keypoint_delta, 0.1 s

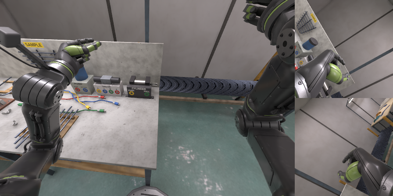R 229 -10 366, -43 -13 89, 90 -2 43, 18, tips 15 24 124, 15 70 125, 6 44 75, -10 40 66, -21 39 59. L -183 113 396, 67 -13 73, 73 1 -68, 18, tips 15 -24 124, 15 -70 125, 6 -44 74, -10 -40 66, -22 -39 60. Base. Camera 552, 0 69 73, 100 0 0

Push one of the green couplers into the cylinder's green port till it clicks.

R502501500504499503496499499t500500500i500500500m500500500r500500500l499500500 L493507505501505499509505494t500500500i499500500m500500500r500500500l500500500
